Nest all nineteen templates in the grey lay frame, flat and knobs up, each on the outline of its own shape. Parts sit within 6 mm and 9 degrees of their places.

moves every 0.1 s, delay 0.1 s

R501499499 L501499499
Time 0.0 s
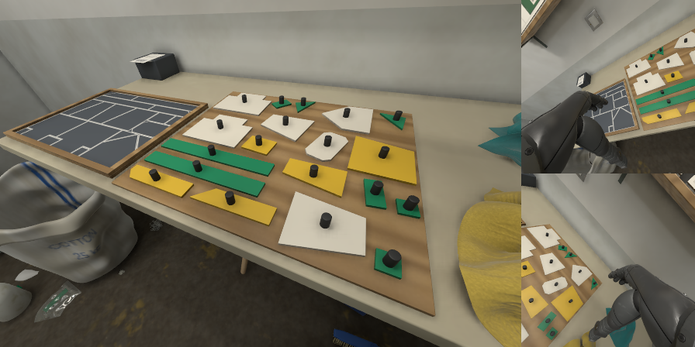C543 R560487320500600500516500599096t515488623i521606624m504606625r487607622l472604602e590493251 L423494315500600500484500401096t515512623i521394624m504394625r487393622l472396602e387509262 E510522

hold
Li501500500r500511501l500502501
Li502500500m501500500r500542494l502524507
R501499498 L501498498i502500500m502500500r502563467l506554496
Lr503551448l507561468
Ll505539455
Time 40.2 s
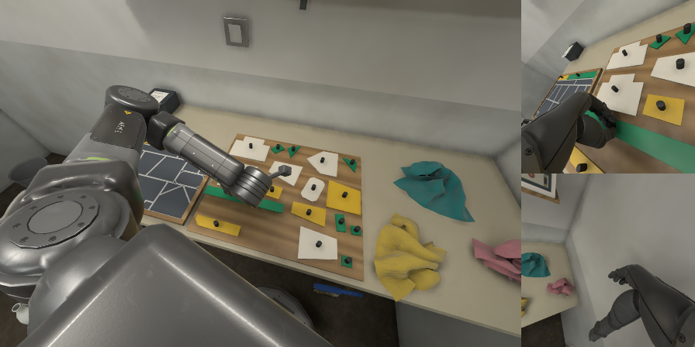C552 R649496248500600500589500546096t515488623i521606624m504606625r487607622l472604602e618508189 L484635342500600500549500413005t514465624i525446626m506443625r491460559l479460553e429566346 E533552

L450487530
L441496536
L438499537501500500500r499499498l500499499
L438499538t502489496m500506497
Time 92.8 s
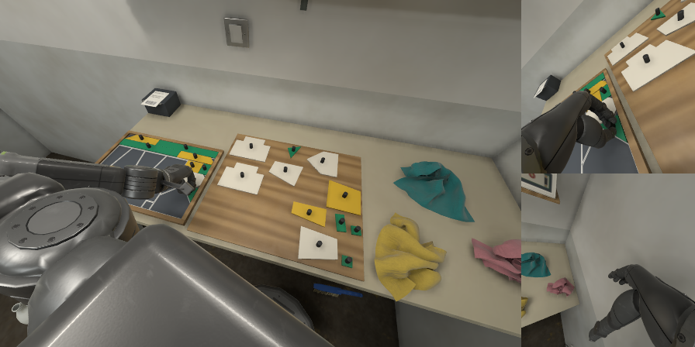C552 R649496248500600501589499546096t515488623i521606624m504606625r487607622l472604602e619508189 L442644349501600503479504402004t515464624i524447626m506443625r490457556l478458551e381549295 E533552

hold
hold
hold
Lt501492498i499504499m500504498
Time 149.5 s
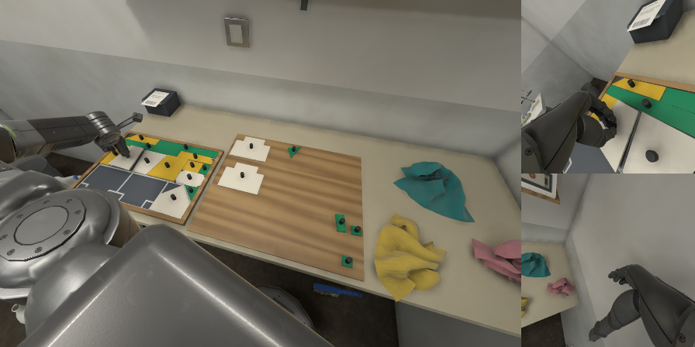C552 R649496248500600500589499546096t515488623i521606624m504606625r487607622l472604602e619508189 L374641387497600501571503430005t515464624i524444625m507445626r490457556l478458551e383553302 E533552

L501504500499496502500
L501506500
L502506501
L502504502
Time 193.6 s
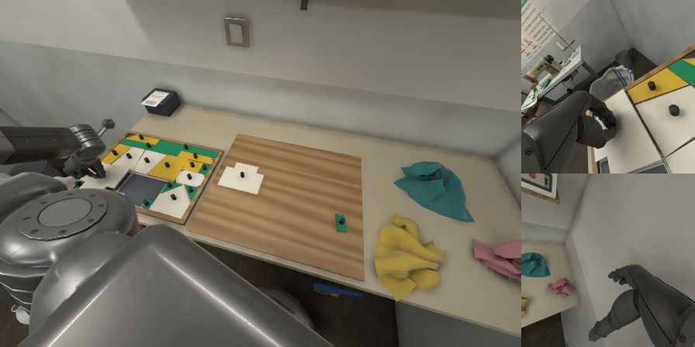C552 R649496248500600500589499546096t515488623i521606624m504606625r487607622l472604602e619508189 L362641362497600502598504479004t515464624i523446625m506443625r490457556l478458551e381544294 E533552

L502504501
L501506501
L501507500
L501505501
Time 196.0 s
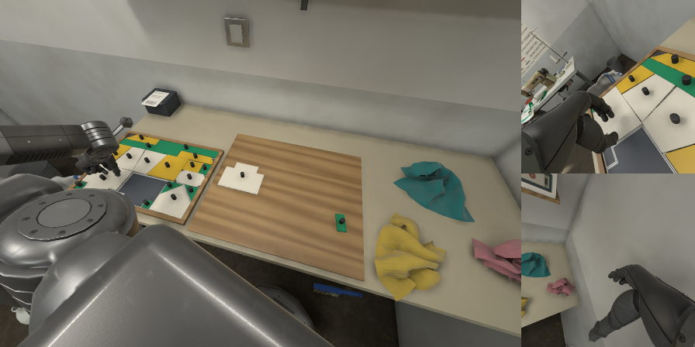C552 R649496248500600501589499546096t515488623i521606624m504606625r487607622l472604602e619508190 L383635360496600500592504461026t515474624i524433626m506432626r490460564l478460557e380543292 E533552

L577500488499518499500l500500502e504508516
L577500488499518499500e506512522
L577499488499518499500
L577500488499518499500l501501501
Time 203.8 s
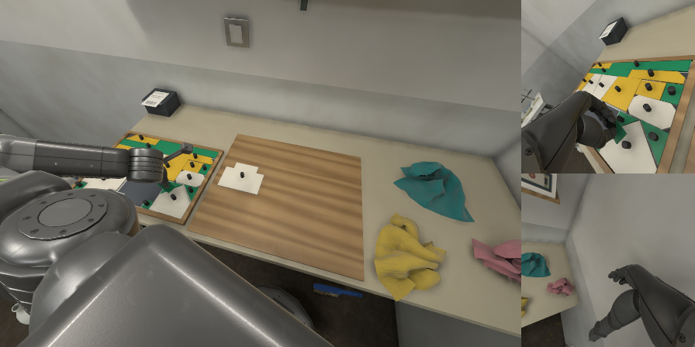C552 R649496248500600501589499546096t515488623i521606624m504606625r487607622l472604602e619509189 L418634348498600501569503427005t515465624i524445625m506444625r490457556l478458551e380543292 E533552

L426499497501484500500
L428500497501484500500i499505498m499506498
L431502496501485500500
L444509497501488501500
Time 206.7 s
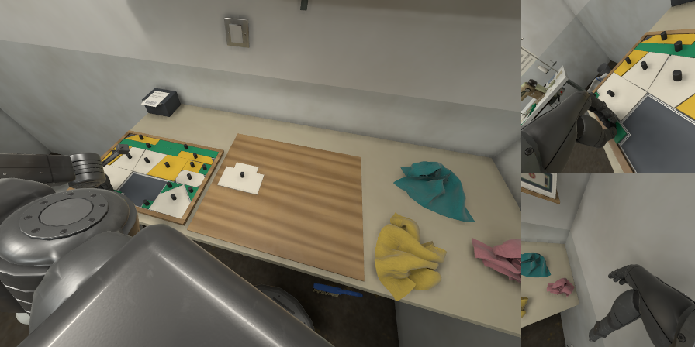C552 R649496248500600501589499546096t515488623i521606624m504606625r487607622l472604602e619508190 L377642346496600501586504449005t515465624i524446625m507444625r490457556l478458551e379540281 E533552

L500506501
L499504500
hold
L499500500
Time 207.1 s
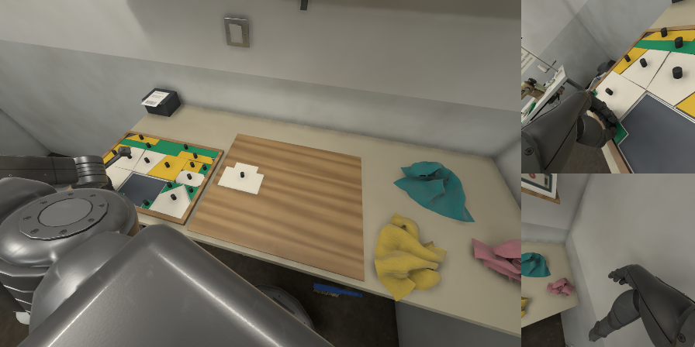C552 R649496248500600500589499546096t515488623i521606624m504606625r487607622l472604602e619508189 L377644346496600501586504449005t515465624i524446625m507444625r490457556l478458551e379540282 E533552

hold
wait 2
L501500500t501493498i499503499m500504498
Lt499500500i500501500m500501500
Lt500501500i500499500m500499500
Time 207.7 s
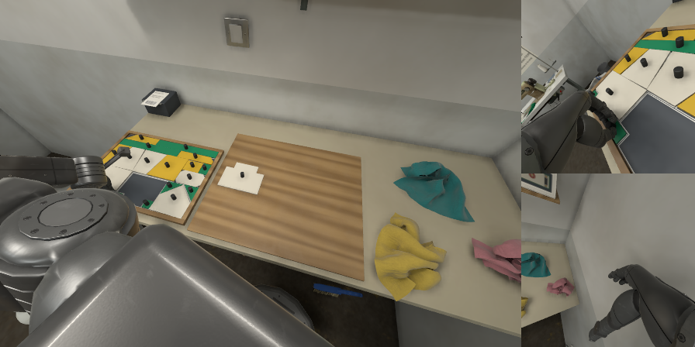C552 R649496248500600501589499546096t515488623i521606624m504606625r487607622l472604602e619508189 L376644346496600501586504449005t515465624i524445625m507444626r490457556l478458551e379540282 E533552

Lt500502500i500498500m500498500
Lt500502500i500497500m500498500
Lt500503500i500497500m500497500
L501494501500501500500t500508500i500490500m500490500r500502504l500501503
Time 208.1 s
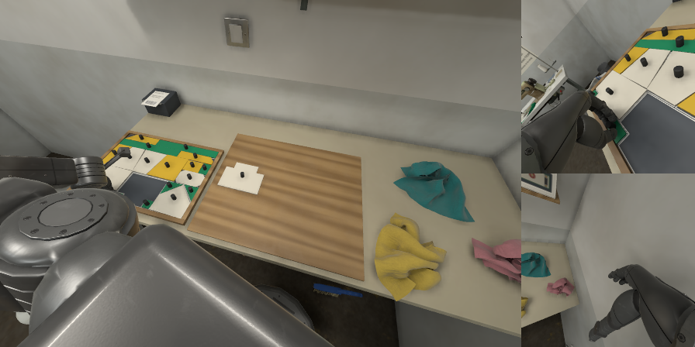C552 R649496248500600501589499546096t515488623i521606624m504606625r487607622l472604602e619508189 L376644346496600501586504449013t515469625i524442625m507440626r490457556l478458551e379540282 E533552

L504486501500503500500t500506500m500491500
L515477503500510500500i499493500m500494500r500502507l501502506
L529473505499518500500l500501503e500488483
L546479509499528500500
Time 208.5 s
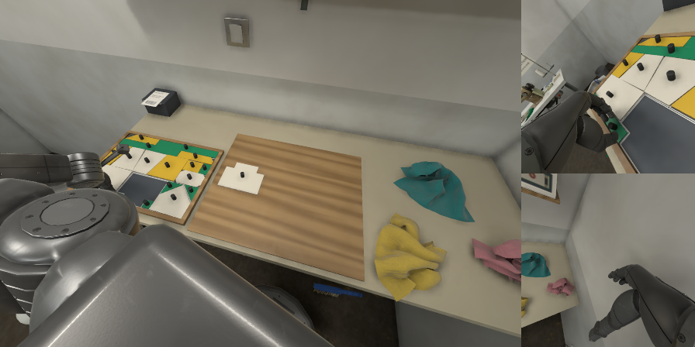C552 R649496248500600500589499546096t515488623i521606624m504606625r487607622l472604602e619508190 L383636347496600501577504436026t515474625i524433625m507432626r490459563l478460556e379537278 E533552

L557488511499535500500r500500502l500500502
L562496512498539499500r500500502
L562499513498540499500r500500502
L562500513499540499500r500500502l501500502
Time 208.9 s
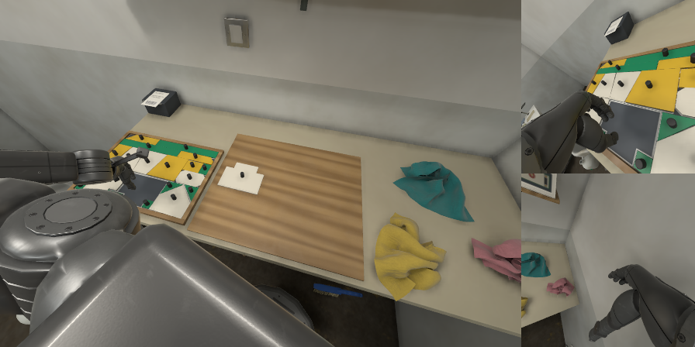C552 R649496248500600501589499546096t515488623i521606624m504606625r487607622l472604602e619508190 L403635351497600501543502410026t515474625i523433625m507432626r490459565l478460558e379535281 E533552

L563500512499540499500
L563499511499540499500
L563499512499540499500
L563499512499540499500
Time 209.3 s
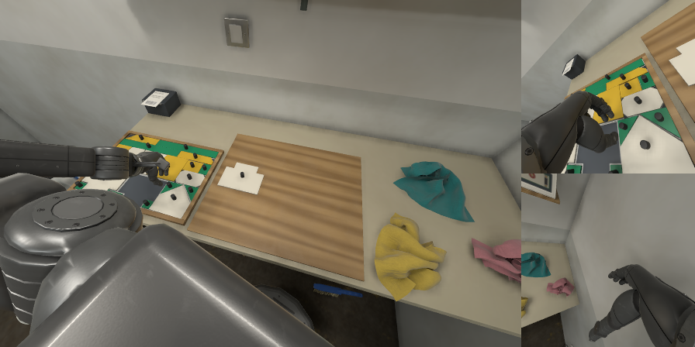C552 R649496248500600501589499546096t515488623i521606624m504606625r487607622l472604602e619508189 L430635356498600501485500401026t515474625i523433625m507432626r490459566l479460559e381536290 E533552

L562500512499540500500
L563500512499540499500
L562500512499540499500
L558499512499538499500
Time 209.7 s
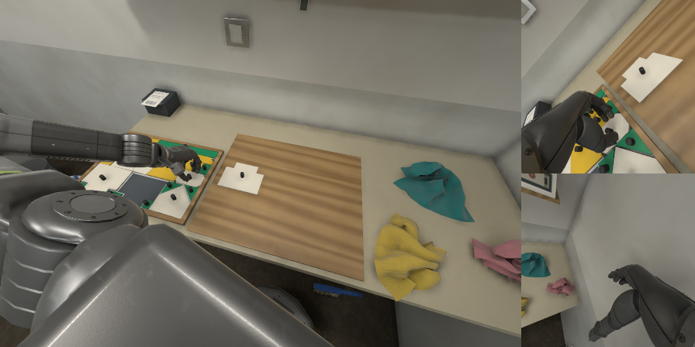C552 R649496248500600500589499546096t515488623i521606624m504606625r487607622l472604602e619509189 L450635359499600500442499418026t515474625i523433625m507432626r490459566l479460559e386538305 E533552

L553499511500535500500
L552499511500533499500
L552499511500533499500
L551500510500533499500
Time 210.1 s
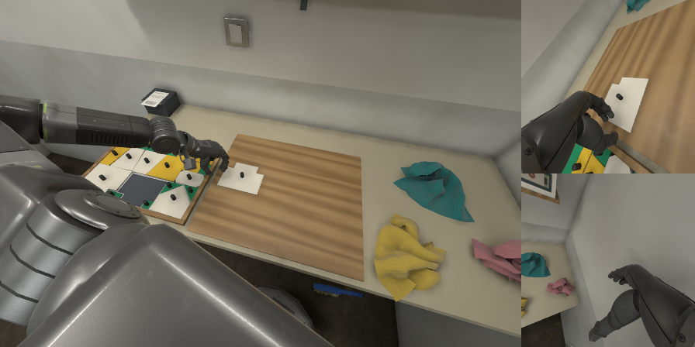C552 R649496248500600500589499546096t515488623i521606624m504606625r487607622l472604602e619509189 L470635363499600500413499451026t515474625i523433625m507432626r490459566l479460559e391549317 E533552

L546504508500530499500
L539508507500525499500
L525509504500516499500
L511506502
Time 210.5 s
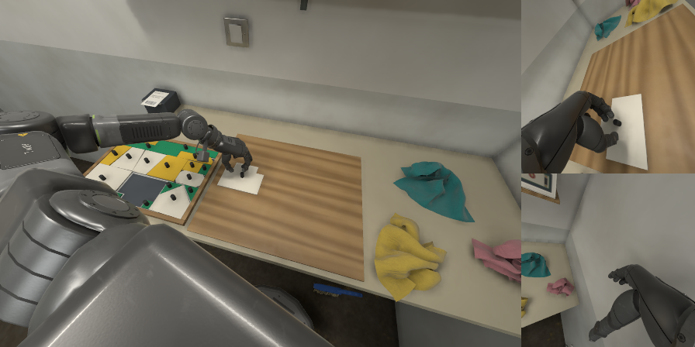C552 R649496248500600500589500546096t515488623i521606624m504606625r487607622l472604602e619509189 L485638366500600499402500482026t515474625i523433625m507432626r490459566l479460559e398568324 E533552

L502503501501502500500
hold
L500500499
hold
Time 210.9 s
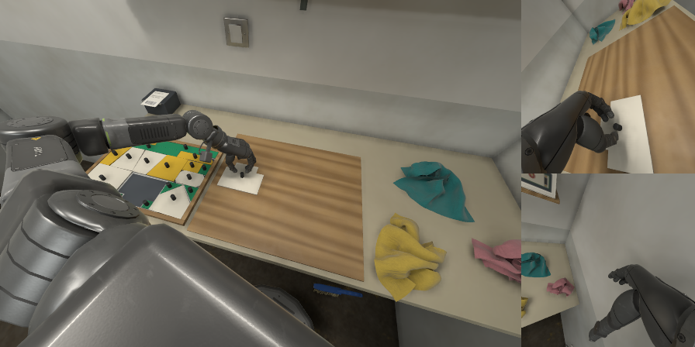C552 R649496248500600500589500546096t515488623i521606624m504606625r487607622l472604602e619509189 L485638366500600500401500484026t515474625i523433625m507432626r490459566l479460559e399569324 E533552

Lt500499500m500501500
L500505500t500494500i500505500m500506500
L500513499
L500517498t500495500i500505500m500506500
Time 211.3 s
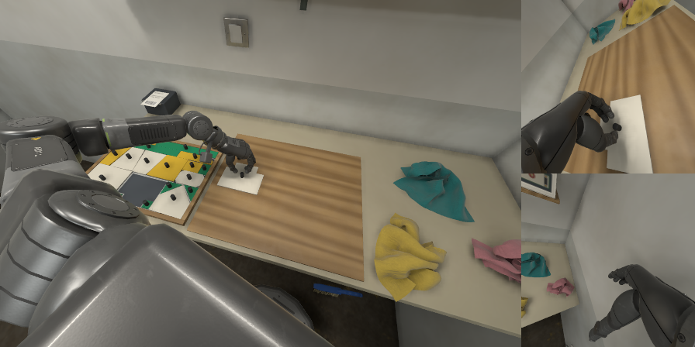C552 R649496248500600500589500546096t515488623i521606624m504606625r487607622l472604602e619508189 L485641366500600500401500484016t515469625i523437625m507438626r490459566l479460559e399570324 E533552

L500515499t500495500i500505500m500506500
L500509500t500495500i500505500m500506500
Lt500495500i500505500m500506500
Lt500499500i500505500m500501499
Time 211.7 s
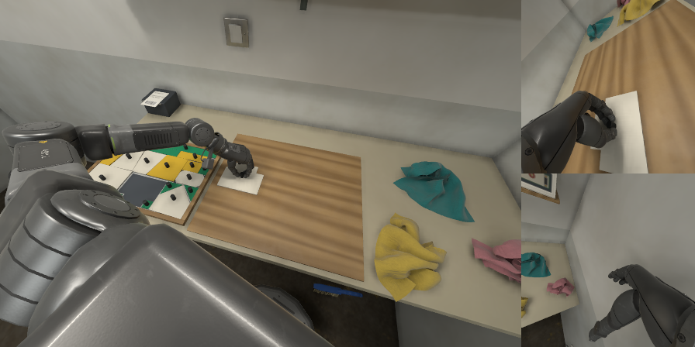C552 R649496248500600500589500546096t515488623i521606624m504606625r487607622l472604602e619509189 L485645366500600500401500483008t515466625i524442626m507443626r490459566l479460559e400571324 E533552

L500500500
Lt500493498i499502499m499505498r500500499
Lt501487496i499504498m499508497r500500497l500500498
L500500500
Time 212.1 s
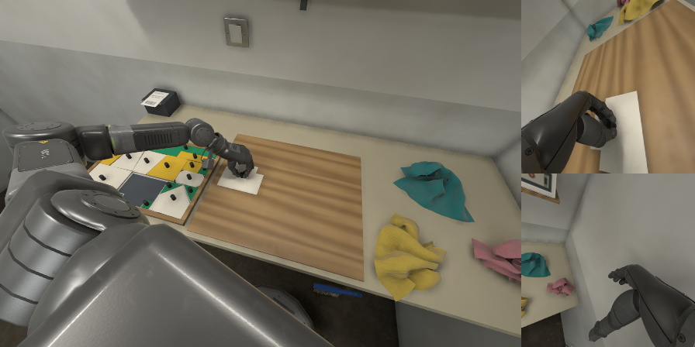C552 R649496248500600500589500546096t515488623i521606624m504606625r487607622l472604602e619509189 L485645366500600500401500484006t515465625i524444625m506444626r490459564l479460558e400572324 E533552

Lr500500497l501500497
Lr500500497
L500499500m500506498l501500498
L500495500r500500497l500500498
L500489500
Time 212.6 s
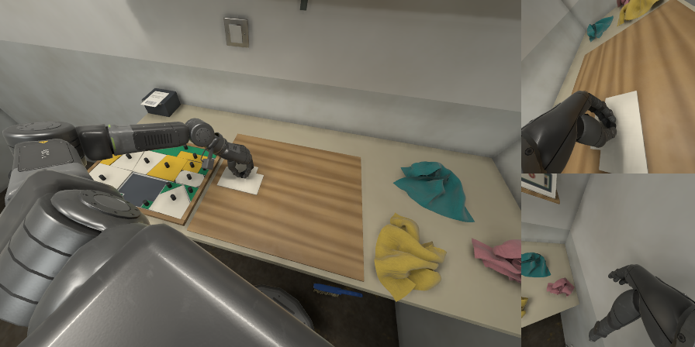C552 R649496248500600500589500546096t515488623i521606624m504606625r487607622l472604602e619509189 L485645366500600500401500484006t515464625i524444625m506444626r490460561l479460556e400571324 E533552

L497479500500496500500r500500497l500500498
L492470499500491500500
L482472498500482500500t501488496i499505498m499507497r499499497l500499498
L473482496500473500500t501487496i499506498l500499498
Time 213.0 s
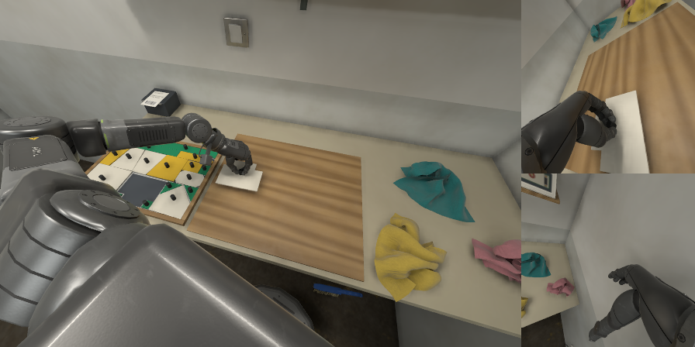C552 R649496248500600500589500546096t515488623i521606624m504606625r487607622l472604602e619508189 L483637365500600500403500476006t515464625i524444625m507444626r491460558l479460553e396563322 E533552

L468493495500467500500t501485495m499508496
L467497494500466500500i498507497r500499499l500499499
L469499494500466500500r500498499
L469499495500466500500
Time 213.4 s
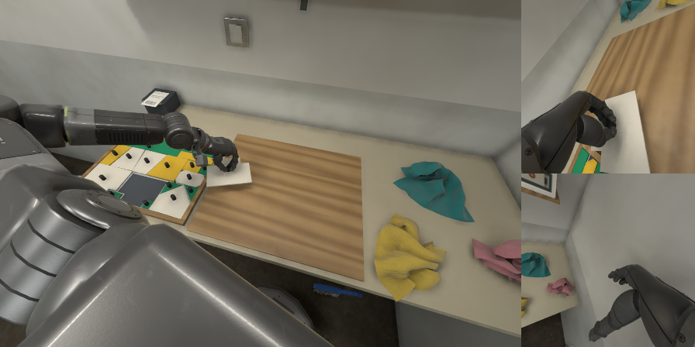C552 R649496248500600500589499546096t515488623i521606624m504606625r487607622l472604602e619508189 L471634364499600500420500439004t515464624i524444625m506444626r490459556l478459551e391548316 E533552

L469499496500466500500
L467499496500464500500
L465499495500463500500
L464499495501462500500
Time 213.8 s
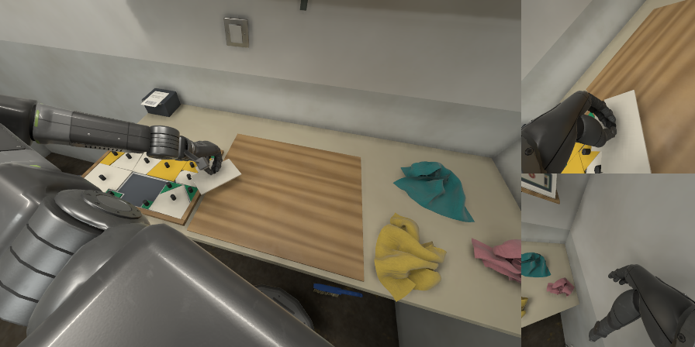C552 R649496248500600500589500546096t515488623i521606624m504606625r487607622l472604602e619509189 L457634361499600500460500408005t515464624i523444625m506444626r490457556l478458551e389540312 E533552

L464499495501462500500e495496490
L465500495501462501500
L464500495500461501500
L464500495500462501500
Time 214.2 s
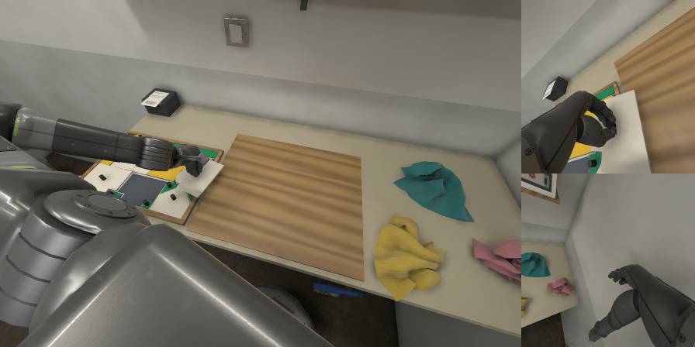C552 R649496248500600500589500546096t515488623i521606624m504606625r487607622l472604602e619508189 L445634359499600501503501400005t515464624i523444625m506444626r490457556l478458551e388539309 E533552

L464499495500462500500
L464499495500462500500
L464499495500462500500
L465500495500462501500t500485495
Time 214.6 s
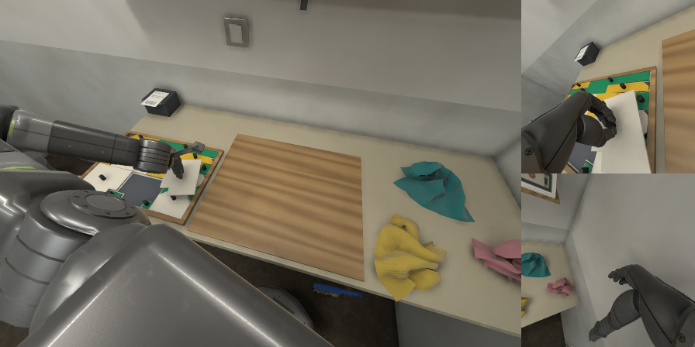C552 R649496248500600500589499546096t515488623i521606624m504606625r487607622l472604602e619508189 L431633357499600501550502413005t515464624i523444625m506444626r490457556l478458551e387539308 E533552

L464500495500462501500
L465500495500462501500
L464499495501462500500
L465499495501463500500
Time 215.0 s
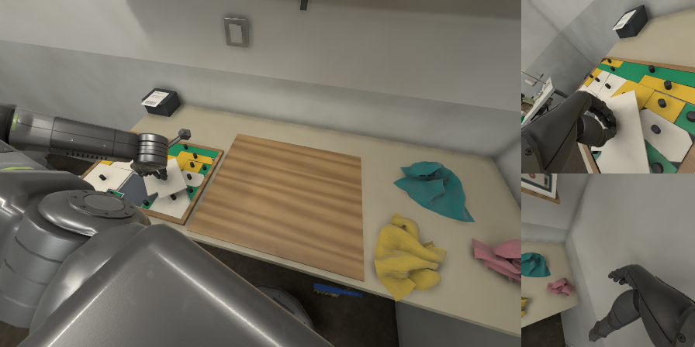C552 R649496248500600500589499546096t515488623i521606624m504606625r487607622l472604602e619508189 L418634355498600501585502448005t515464624i523444625m505444626r490457556l478458551e387539308 E533552

L465499495501463500500e498502497
L465500495500463500500e498505497
L467503496500465500500
L474510497500472501500
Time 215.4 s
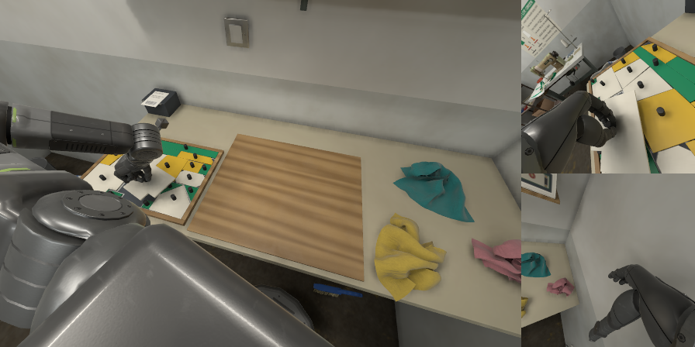C552 R649496248500600501589499546096t515488623i521606624m504606625r487607622l472604602e619509189 L404634353498600502600502494005t515464624i523444625m505444626r490457556l478458551e386540307 E533552

L482516498500480501500
L491517499
L497512500500496500500
L501506500
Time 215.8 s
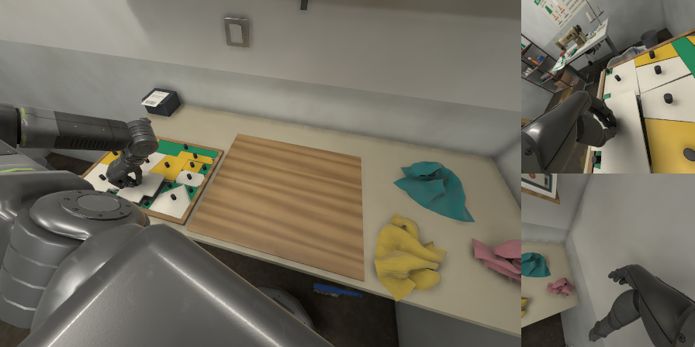C552 R649496248500600500589499546096t515488623i521606624m504606625r487607622l472604602e619508189 L398639352497600501598503517005t515464624i523444625m505444626r490457556l478458551e387543309 E533552

hold
hold
Lt499485495
hold
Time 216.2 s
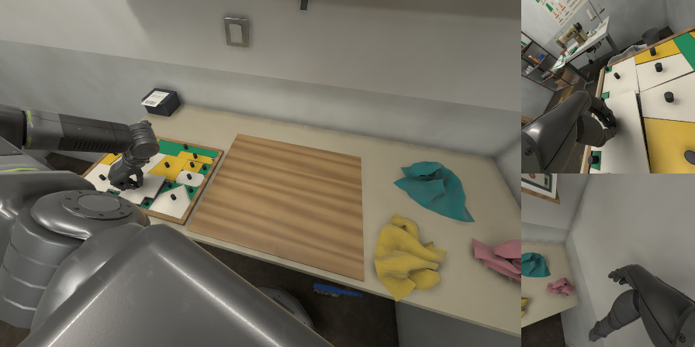C552 R649496248500600500589499546096t515488623i521606624m504606625r487607622l472604602e619508189 L398641352497600501598503518005t515464624i523444625m505444626r490457556l478458551e387543309 E533552

L501499500499502500500
L501498501497505500500
L501499501497506500500
L501502501
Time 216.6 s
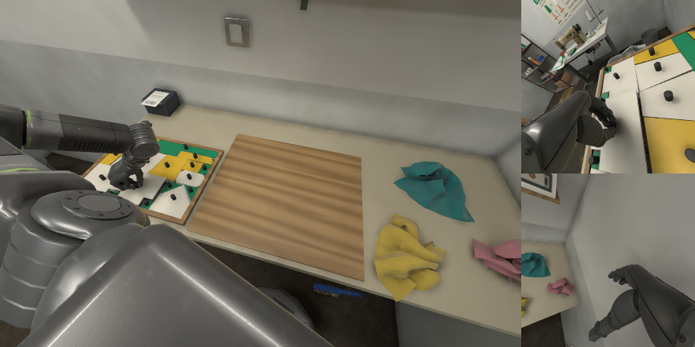C552 R649496248500600500589499546096t515488623i521606624m504606625r487607622l472604602e619508189 L398640352497600499599503514004t514464624i523444625m505444626r490457556l478458551e387543309 E533552

L501505500
L501507500
L501506500
L501505500
